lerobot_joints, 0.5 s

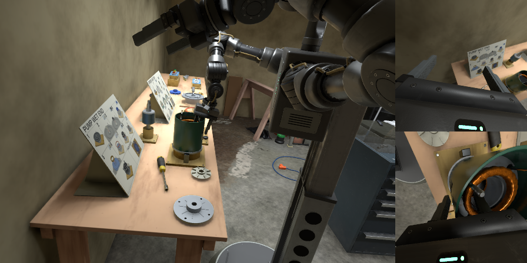R joints 102 5 -116 121 -64 -15 -87, 430 -54 134, 20 7 -98, 92 32 21, 53. L joints 49 109 -2 133 -65 7 -58, 413 483 537, 87 -6 -50, -17 -97 -17, 110. Torso joints 846. Base. Camera 179 981 575, 23 -89 -39, -95 -29 10
{"right_j1.pos": 101.6, "right_j2.pos": 5.3, "right_j3.pos": -115.9, "right_j4.pos": 121.0, "right_j5.pos": -63.6, "right_j6.pos": -14.7, "right_j7.pos": -86.7, "right_grip.pos": 48, "left_j1.pos": 48.8, "left_j2.pos": 108.9, "left_j3.pos": -2.0, "left_j4.pos": 132.7, "left_j5.pos": -64.8, "left_j6.pos": 6.9, "left_j7.pos": -58.1, "left_grip.pos": 100, "t1.pos": 845.7, "forward.pos": 0.0, "left.pos": 0.0, "turn_left.pos": 0.0}

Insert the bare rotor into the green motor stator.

{"right_j1.pos": 108.9, "right_j2.pos": 7.0, "right_j3.pos": -110.8, "right_j4.pos": 124.1, "right_j5.pos": -65.7, "right_j6.pos": -6.7, "right_j7.pos": -84.4, "right_grip.pos": 48, "left_j1.pos": 51.5, "left_j2.pos": 100.1, "left_j3.pos": -14.4, "left_j4.pos": 132.3, "left_j5.pos": -62.7, "left_j6.pos": 3.3, "left_j7.pos": -63.3, "left_grip.pos": 100, "t1.pos": 845.7, "forward.pos": 0.1, "left.pos": 0.0, "turn_left.pos": 0.0}
